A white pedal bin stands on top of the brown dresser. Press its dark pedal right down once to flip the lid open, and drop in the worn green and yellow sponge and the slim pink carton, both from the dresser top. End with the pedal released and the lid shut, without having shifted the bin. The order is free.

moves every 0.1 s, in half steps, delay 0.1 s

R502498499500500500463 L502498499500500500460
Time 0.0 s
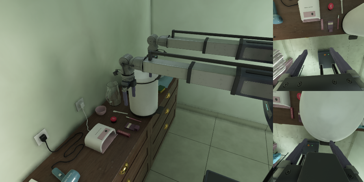C535 R521657527500600500547500588080e543594516 L481657452500600500547500588080e504594440

R495498491504500499500 L506498495501498502460
R487496477510498497500 L510498487500494503460
R472496463516496497500 L515496477499488506500
R456494453519496498500 L522496469501484507460
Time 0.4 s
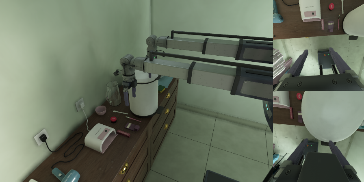C535 R519657525502600504546496589070e542594512 L482657451499600500544501590071e505594439

R440494446518496500500 L528496462502480509460
R426494441514498504500 L531496456502478512460
R417494439509498508500 L533496455502476512460
R414496439503498510500 L531494456502476512460
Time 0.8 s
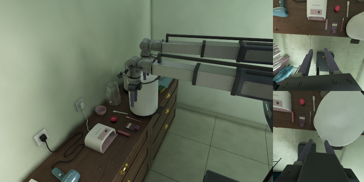C535 R506656514500599515544486589043e532594498 L488657443492600500531502595035e514594433

R411496438499498511500 L531494456502476512500
R413498437497500513500 L531494456502478512500
R411496436497500513500 L531494456502478512500
R414496436497502513500 L530494458503478510500
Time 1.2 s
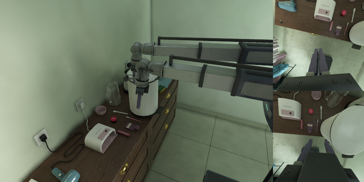C535 R488656502493599515545490589043e519594487 L493656435485599500515503599000e525594425

R417494436496502514500 L531492459502478509500
R420494436494500512500 L530492460502480509500
R425494440496500511500 L528492462500480510500
R432496442498502510500 L526494466502482509500
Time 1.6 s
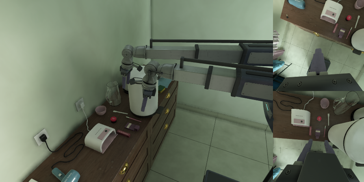C535 R472655489485598513546495589043e507594478 L499655427478598499501502600000e535594418

R441496450498502510500 L522494469502484509500
R448494455498500510500 L520494474502486509500
R465494469 L516494482
R483496485 L509496492501496502500
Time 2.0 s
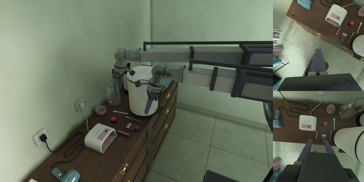C535 R460655479479597512547500588043e498594469 L503654421473596497490500599000e543594413

L503498497
hold
hold
hold
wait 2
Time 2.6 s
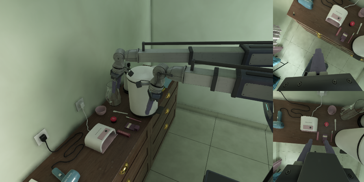C535 R458655478479597511546500589043e497594468 L503654420473596497489500599000e544594411

L504498502
hold
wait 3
R503500500 L503500500
R503508500e502510499 L503508500e501510502
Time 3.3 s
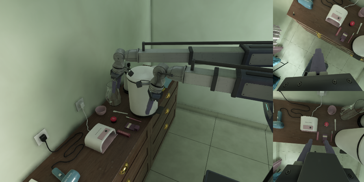C535 R458655478479597511546500589043e497594468 L504654420473596497489500599000e544594411

R503516500e502520499 L503516500e501520502
R502524499e502528499 L502524499e500528503
R502532499e500534500 L502532499e498534501
R502540499e500542500 L502540499e498542501
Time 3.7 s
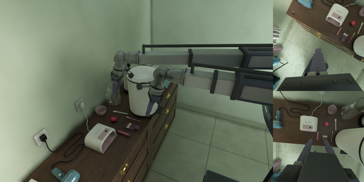C535 R458659478479597511546500589043e497597468 L504658420473596497489500599000e544597411

R503548500e498546501 L501548502e497546503
R503554500e497548503 L501554502e494548502
R503560500e494548502 L503560500e493548501
R501558502e494548502 L502558499498500501500e496548501
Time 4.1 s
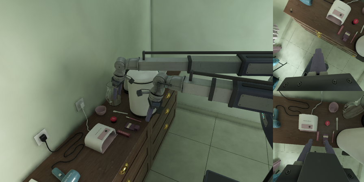C535 R458669478479597511546500589043e497606468 L504668420473596497489500599000e544606412

R501558502e497548503 L502558499e497548503
R503556500e500548500 L503556500e498548501
R502558499e500548500 L503558500e500548500
R502558499e500548500 L503558500e500548500
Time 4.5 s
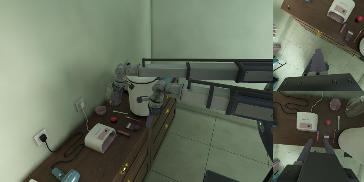C535 R458679478480597511546500589043e496616468 L504678420474597497489500599000e543616412

R502556499e500548500 L501556502e500548500
R503558500e500548500 L501558502e500548500
R501558502e500548500 L503558500e500548500
R501558502e498548501 L502558499e499548498
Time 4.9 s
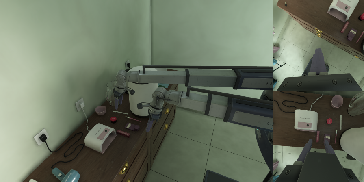C535 R458689478480597511546500589043e496626468 L504688420474597497489500599000e543626412

R503558500e498548501 L502558499e499548498
R502556499e502548499 L503556500e500548500
R502556499e500548500 L503556500e500548500
R502556499e500548500 L503556500e500548500
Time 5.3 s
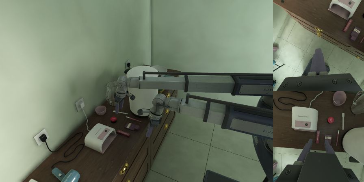C535 R458699478480597511546500589043e496636468 L504698420474597497489500599000e543636412

R503556500e500548500 L500556500e499548498
R501556502e498548501 L500556500e499548498
R501556502e498548501 L503556500e500548500
R501556502e500548500 L503556500e500548500
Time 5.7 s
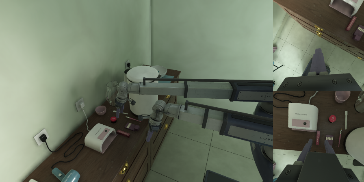C535 R458709478480597511546500589043e496646468 L504708420474596497489500599000e543646412

R502558499e500548500 L503558500e500548500
R502556499e500548500 L500556500e499548498
R502556499e500548500 L502556499e499548498
R503556500e500548500 L503556500e500548500
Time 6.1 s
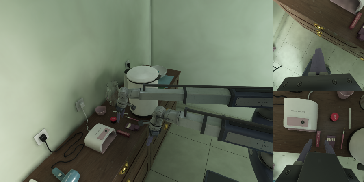C535 R458719478480597511546500589043e496656468 L504718420474596497489500599000e543656412

R503558500e498548501 L503558500e500548500
R503558500e498548501 L501558502e498548501
R501556502e500548500 L500556500e500548500
R500556500e500548500 L503556500e500548500
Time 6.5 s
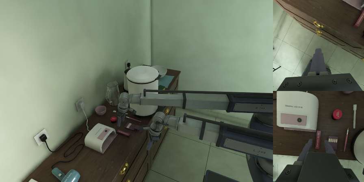C535 R459729478480597511546500589043e496666468 L504728420474597497489500599000e543666412

R500554500e500548500 L503554500e502548499
R502548499e503548497 L503548500e504548499
R503540500e506546498 L500540500e504546499
R503530500e504534499 L502530499e503534500
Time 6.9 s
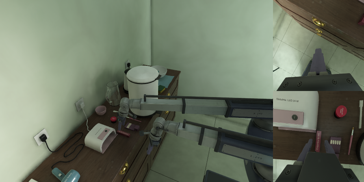C535 R458738478479597511546500589043e496676468 L504738420473596497489500599000e544676412

R503518500e502522499 L501518502e502522499
R502508499e500512500 L503508500e500512500
hold
hold
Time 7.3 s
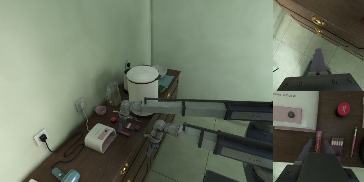C535 R458742478479597511546500589043e497681468 L504742420473596497489500599000e544681412

hold
R501500502 L500502500
R501514502e500516500 L500514500e500516500
R501532502e500534500 L501532502e500534500
R503546500e498546501 L503546500e500546500
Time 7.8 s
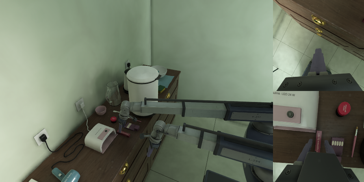C535 R458744478479597511546500589043e497682468 L504744420473596497489500599000e544682412

R502550499e498550501 L503552500e499550498
R502544499e500548500 L502546499e502548499
R500530500e500534500 L500530500e500534500
L500512500
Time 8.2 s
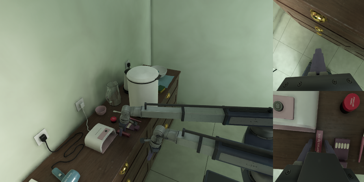C535 R458754478479597511546500589043e497692468 L504753420473596497489500599000e544692412

hold
R503496500
hold
hold
R502496499500502500497
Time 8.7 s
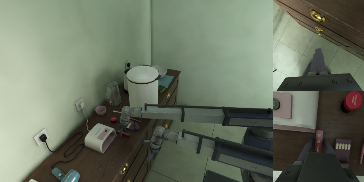C535 R458755478479597511546500589043e497694468 L504754420473596497489500599000e544694412

hold
R502496499500500500500
R501498502
R501498502500500500497
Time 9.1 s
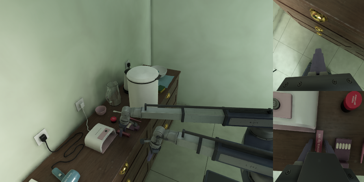C535 R458755478479597512547500588040e497694467 L504754420473596497489500599000e544694412

R501496502500500500497
R502496499500500500497
R502496499500500500497
R502496499500500500497
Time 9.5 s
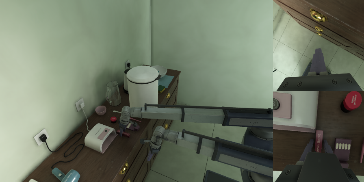C535 R458755478479597512547500588034e497694468 L504754420473596497489500599000e544694412

R501496502500500500497
R501496502500500500497
R501496502500500500497
R502496499500500500497
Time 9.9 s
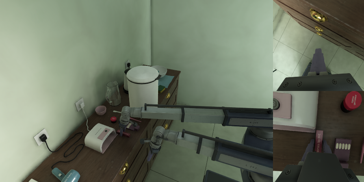C535 R458755478479597512547500588028e497694468 L504754420473596497489500599000e544694412

R502496499500500500497
R502496499498500501497
R501498502498500501497
R501498502500500500497
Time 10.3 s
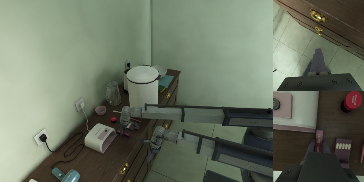C535 R458755478478597511547500588022e497694468 L504754420473596497489500599000e544694412

hold
R502498499500500500497
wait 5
R503498500
hold
hold
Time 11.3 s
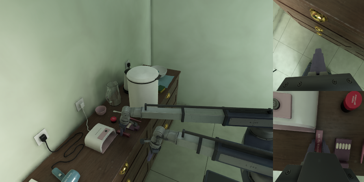C535 R459755478479597511547500588022e497694468 L504754420473596497489500599000e544694412

hold
R503494500 L503494500
R503482500e500486500 L503482500e502486499
R500464500e500468500 L503466500e500468500
R500450500e500456497 L500450500e502456499
R500446500e502452499 L500446500e500452500
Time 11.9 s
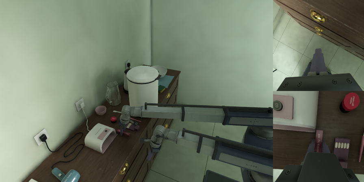C535 R459752478479597511547500588022e497691468 L504751420473596497489500599000e544691412

R503452500e502456499 L502452499e500456500
R503468500e500472500 L503468500e500472500
hold
hold
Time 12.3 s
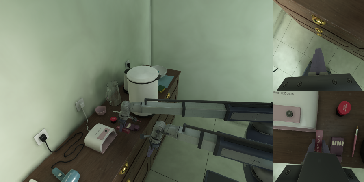C535 R459743478479597511547500588022e497682468 L504743420473596497489500599000e544682412

hold
R507494502498498510500 L505498509500502500500
R517488505494494518500 L510498518501504502500
R526482510493492526500 L514496530501506502500
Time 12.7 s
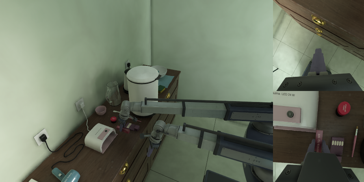C535 R459743478477597511547501589022e498682468 L504743421473596497489500599000e544682412

R532476510490490532500 L516496536500508503500
R536468512489488534500 L519496542500510503500
R540462514488488536500 L520496543500510503500
R543456514489488537500 L520496543501510502500
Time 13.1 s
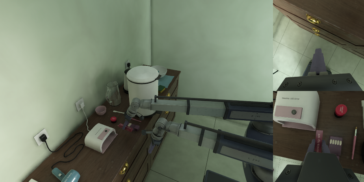C535 R464739480458591502539516591022e516682474 L507743427471596498494500600000e547682417

R544452513489488537500 L518496544501510502500
R546446512489490537500 L519496546501510502500
R549442512489490537500 L521496548500510503500
R551438515490490539500 L521496548500510503500
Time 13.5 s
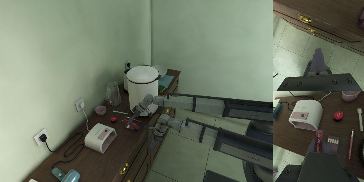C535 R473731483436577492525531592022e537682481 L510742436470595501501499600000e551682423

R552432517490490539500 L521496548501510502500
R555430517493492539500 L519496549501510502500
R556426519493492539500 L520496550501512504500
R559422519493492539500 L519496552501512504500
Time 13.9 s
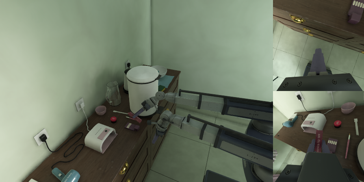C535 R483718486420557483510541591022e557682488 L514742446469595503508499600000e555682429

R558418520493494539500 L519496552500510503500
R559416522494494541500 L517496553500510503500
R560414526494494541500 L519496554501510502500
R561412530494496541500 L519496554501510502500
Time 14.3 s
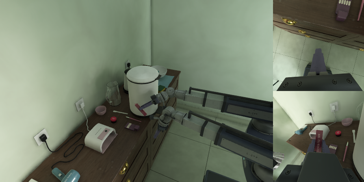C535 R495703490408533477494546589022e575682494 L518741456467594505516500599000e558682437

R561410533494496541500 L518496557501510502500
R563410536494496541500 L514496558500510503500
R564410541496496542500 L514496561500510503500
R564408543496498542500 L512496562501510504500
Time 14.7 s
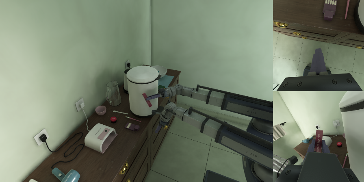C535 R507687497404506474479545587022e589682500 L521741468466594508522500597000e561682445

R565410545497498541500 L511496564501508504500
R566412549497498541500 L512496565501508502500
R567412554499498542500 L512496568501510502500
R565414558499500542500 L512496568501510502500
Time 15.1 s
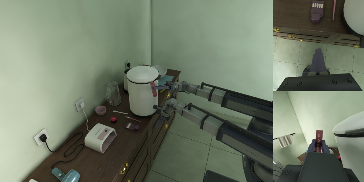C535 R520670506406479473466539586022e599682508 L524741481464593510528500596000e563682456

R565416563500500541500 L510496569498510501500
R563422570499502540500 L511498571498508501500
R560426577499504540500 L513498572500508500500
R555432584500504538500 L515500573500508500500
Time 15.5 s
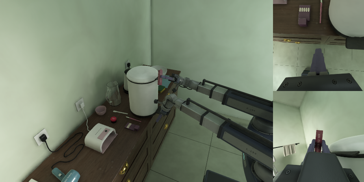C535 R533654519415454473457529586022e604682519 L526740495464592512534501594000e564682468

R548436590502506537500 L515498573499508498500
R540444596502508534500 L517500574499508498500
R534450599504510533500 L515502573499508496500
R528456598504510530500 L520502572499508493500
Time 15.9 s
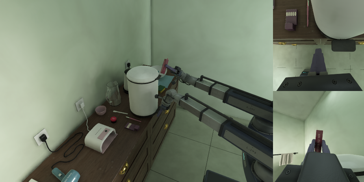C535 R543642537428435475455517588022e605682534 L529741510465593513539502592000e565682481

R523462595504510527500 L522504568499508493500
R518468589505510525500 L523504563498508491500
R515472578504510520500 L521504558498506491500
R513476567502508519500 L519504549498506491500
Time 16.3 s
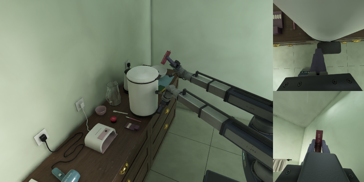C535 R548635557440423477459505591022e601682551 L533742524470595514544501590000e565682494

R511480555501506514500 L519502539498504494500
R507486533502504509500 L511500522499504496500
hold
hold
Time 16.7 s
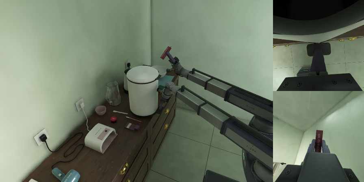C535 R550632569446418479463500593022e598682561 L536743532475596513547500588000e565682502

hold
hold
hold
R499496496 L497498497
R499496493
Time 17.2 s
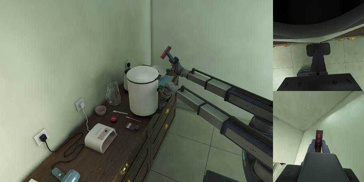C535 R550632569447418479463500593022e598682561 L536743532476596513548500588000e564682502

L499498496
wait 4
R500498497
L499500498
R500500497
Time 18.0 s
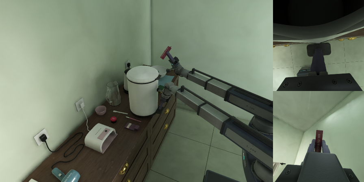C535 R550632568447418479463500593022e598682561 L536743532476596513548500588000e564682502

R500502497 L499502498
R500502497 L500504497
R500502497 L502504499
R500504497 L502504499
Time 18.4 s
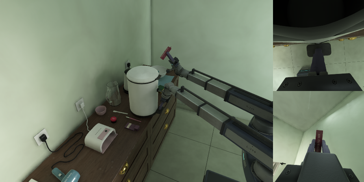C535 R550632568447418479463500593022e598683561 L536744532476596513548500588000e564683502

R500504497 L502506499
R500504497 L500506497
R500506497 L500506497
R499508498 L499508498
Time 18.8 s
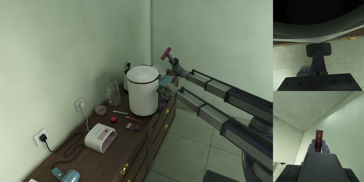C535 R550634568447418479463500593022e598685561 L536745532475596514548500588000e564685502

R497510500 L499512498
R497510500 L499512498
R499510498 L499512498
R499510498 L499512498
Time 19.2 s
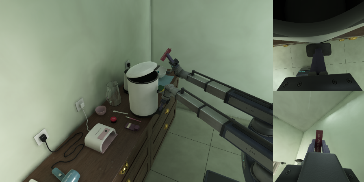C535 R550636568447418479463500593022e598687561 L536747532475596514548500588000e564687502

R500510500 L499512498
R500510500 L499512498
R497510500 L499512498
R497510500 L500512497
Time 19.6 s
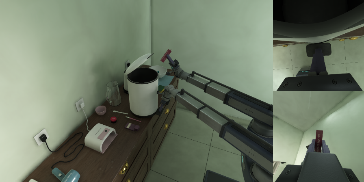C535 R550638568447418479463500593022e598689561 L536749532475596514548500588000e564689502

R499510498 L500512497
R499508498 L500510497
R499508498 L500510497
R499506498 L500508497
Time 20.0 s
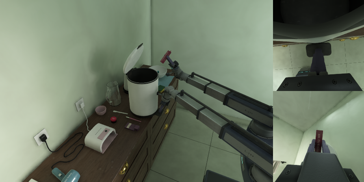C535 R550640568447418479463500593022e598691561 L536751532475596514548500588000e564691502

R500506497 L500508497
R497498500 L499500498500500500500
hold
hold
